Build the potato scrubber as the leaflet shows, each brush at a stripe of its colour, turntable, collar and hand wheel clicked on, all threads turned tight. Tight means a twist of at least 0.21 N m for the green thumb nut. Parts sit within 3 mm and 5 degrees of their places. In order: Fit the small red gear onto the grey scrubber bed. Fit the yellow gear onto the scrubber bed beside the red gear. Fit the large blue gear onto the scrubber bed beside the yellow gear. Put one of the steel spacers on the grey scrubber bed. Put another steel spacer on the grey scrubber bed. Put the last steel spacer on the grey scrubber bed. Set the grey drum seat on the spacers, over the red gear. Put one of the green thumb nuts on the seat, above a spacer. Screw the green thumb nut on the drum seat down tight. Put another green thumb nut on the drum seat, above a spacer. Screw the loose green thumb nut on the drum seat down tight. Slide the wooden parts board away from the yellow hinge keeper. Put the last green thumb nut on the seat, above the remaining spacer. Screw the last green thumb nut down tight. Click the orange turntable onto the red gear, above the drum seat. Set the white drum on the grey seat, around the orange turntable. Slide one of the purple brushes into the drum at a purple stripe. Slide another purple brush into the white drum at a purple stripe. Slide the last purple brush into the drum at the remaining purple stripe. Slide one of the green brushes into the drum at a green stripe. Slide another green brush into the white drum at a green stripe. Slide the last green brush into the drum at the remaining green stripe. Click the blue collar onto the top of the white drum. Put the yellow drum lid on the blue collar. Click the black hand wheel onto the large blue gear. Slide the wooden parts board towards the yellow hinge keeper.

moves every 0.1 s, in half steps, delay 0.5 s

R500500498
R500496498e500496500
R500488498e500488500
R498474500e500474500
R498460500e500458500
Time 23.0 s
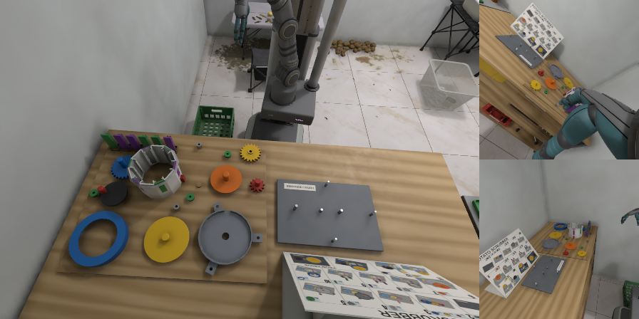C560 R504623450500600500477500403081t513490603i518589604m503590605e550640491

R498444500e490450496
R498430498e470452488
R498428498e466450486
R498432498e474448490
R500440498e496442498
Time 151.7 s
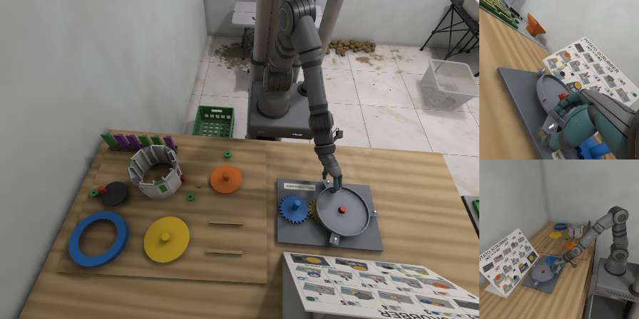C560 R577687333505597478525478406047t513509605i520568606m505568606e542594421

hold
hold
R496500498
hold
hold
R498500500
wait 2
R498480500
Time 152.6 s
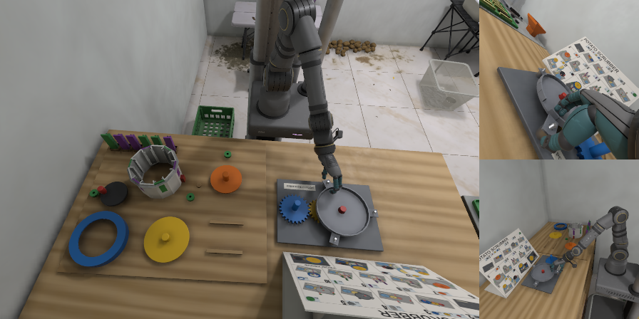C560 R577687333505597478525478406047t513509605i520569606m505569606e542594421

R498464498
R498462498
R500474500
hold
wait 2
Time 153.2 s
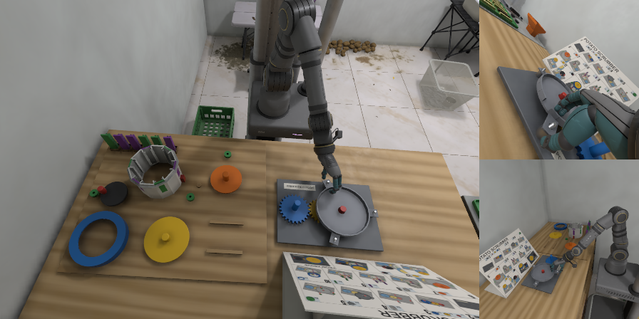C560 R577687333505597478525478406047t513509605i520569606m505569606e542594421

hold
hold
Rt500498500i499503500m500496498
Rt500492500i498510500m499484490
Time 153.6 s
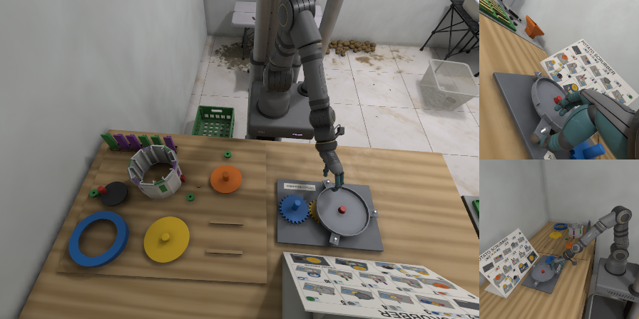C560 R577682333505597478525478406047t513509605i520569606m505569606e542594425

Rt500485499i495516499m499473476
Rt500483498i494517498m500472464
Rt500487498m501484469
Rt500492499m501493480
hold
Rm500499496
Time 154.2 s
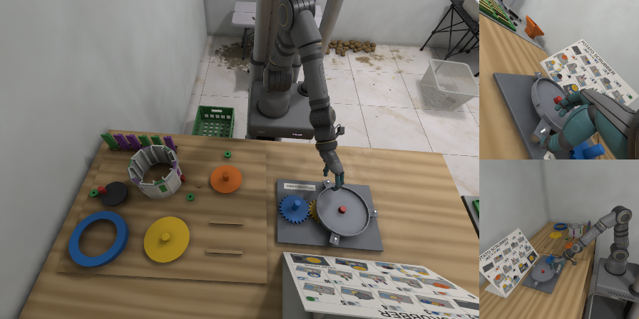C560 R577682333505597478525478406048t513507605i519572606m505564603e542594425

hold
hold
hold
hold
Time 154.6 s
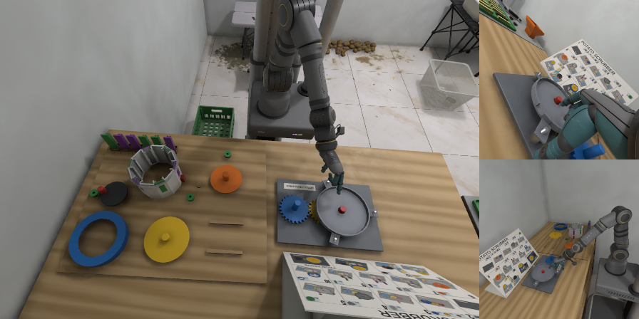C560 R577682333505597478525478406060t512491603i513589604m505538567e542594425

hold
hold
Re492500496
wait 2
Re484502494
hold
Re472504490
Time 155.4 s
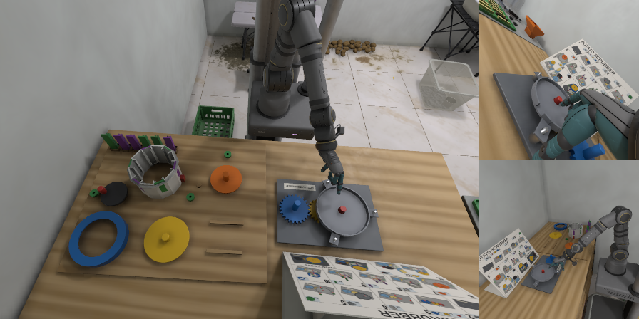C560 R577682333505597478525478406061t512489603i513589604m505537563e542594425

Re462504486
Re446506478
Re428512471
Re410520461
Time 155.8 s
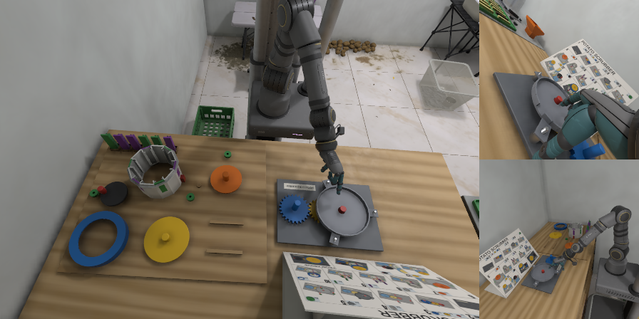C560 R577682333505597478525478406061t512489603i513589604m505537563e541594424

R496484496t500510501i499495501e422518475
R492460492502498500500t500515501i499489501e448510502
R470438486504492500500t500515501i500489501e434514519
R436428485504482502500t500512500i500488500e378540519
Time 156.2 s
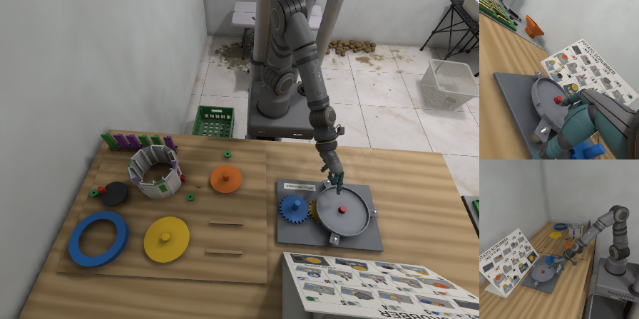C560 R577682333505597478525478406061t512489603i513589604m505537563e537594422

R396438489506470502500t500506500i500488500
R366458501508462504500t500506500i500494500
R350482517510456504500t500504500i500495500
R348502531510452506500t501514499i501488500m500500499
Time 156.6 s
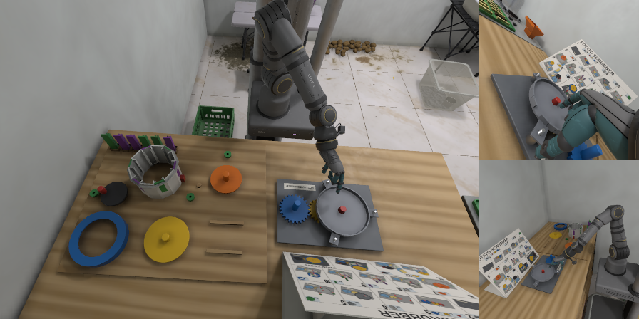C560 R576679333505598479525478406047t513500604i512581605m505537563e525596418

R350514541510452506500t500501500i500498500
R352522547510452506500t501508499i501490499
R354526553508454506500t500495500i500504500e434640557
R356530557508454508500
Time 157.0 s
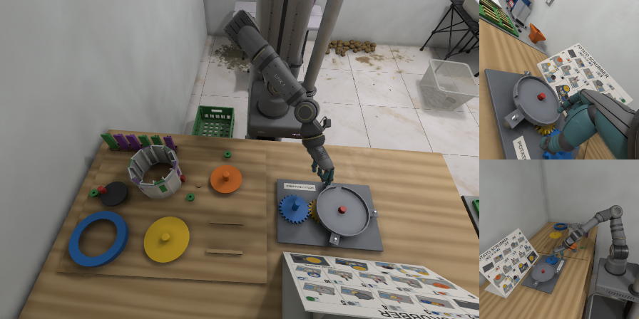C560 R562670331507598483538482409032t513509604i512570605m505537563e504605421

R358534561508454508500
R361536565508456510500
R365536571508456510500
R369538577508458510500e496554544
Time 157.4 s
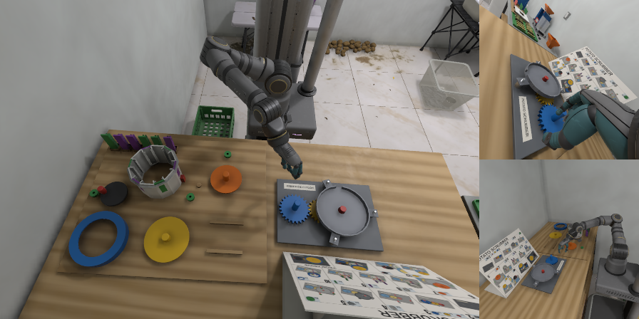C560 R539672338508599490559487420021t513516604i513562605m505537562e481629429

R375538581508460510500
R383538585508462510500
R401536583506468510500
R425532575504476508500
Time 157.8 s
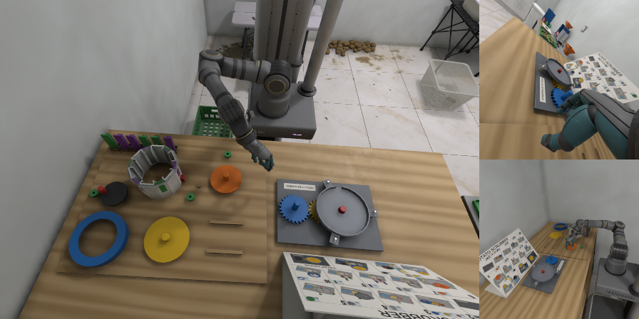C560 R515677348506600495578492437028t513511604i513567605m505537562e475648440

R450526556504484506500
hold
R488508514
hold
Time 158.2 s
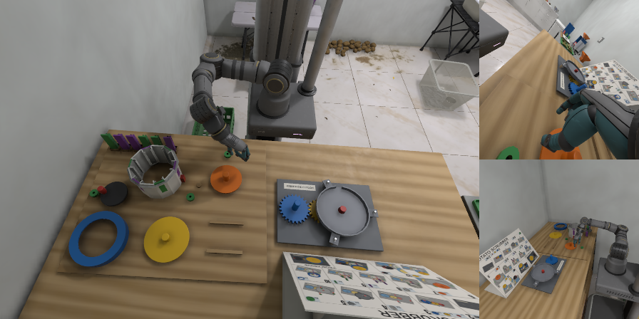C560 R496682361503600498589497454028t513511604i513567605m505537562e475655447

hold
hold
hold
hold
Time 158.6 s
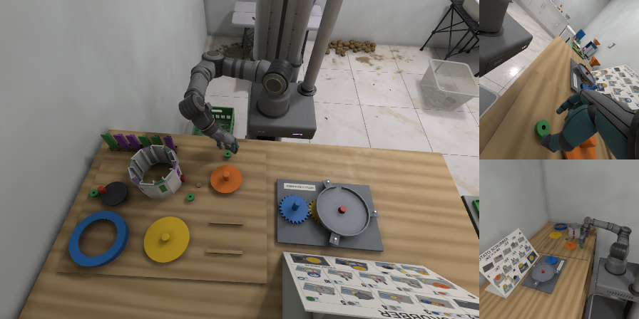C560 R490686368501600500592499461028t513511604i513567605m505537562e476656451

hold
R502500498
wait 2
R502518498
R502534498e500520504
R502546498e500524504
R502546498
R502532498
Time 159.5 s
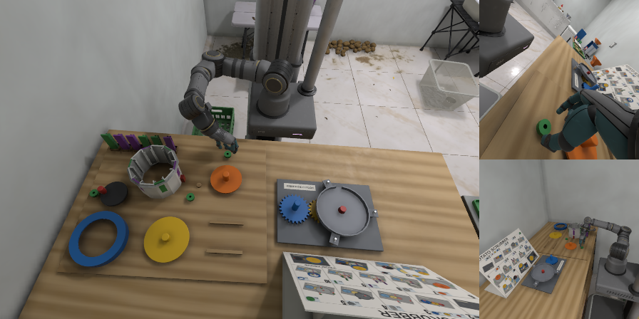C560 R490686369500600500592500461028t513511604i513567605m505537562e476656451

hold
hold
R500502500
hold
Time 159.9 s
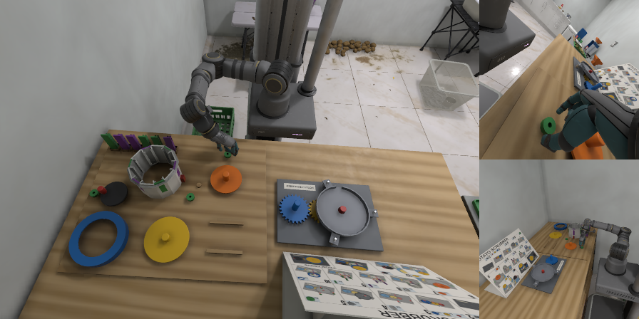C560 R490690368500600500592500461028t513511604i513567605m505537562e476658451

hold
Rt500506500i500495500
R500500498
Ri500495500
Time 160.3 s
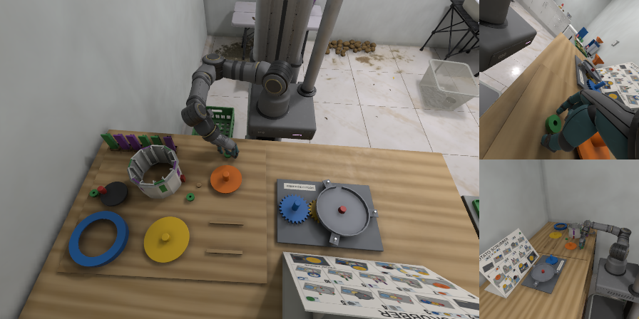C560 R491694368500600500592500461028t513511604i513567605m505537562e476660452

Rt500504500i500495500
Rt500504500i500495500
Ri500495500m500500501
Rt500503500i500495500
Rt500504500i500495500
Rt499500500i500499500
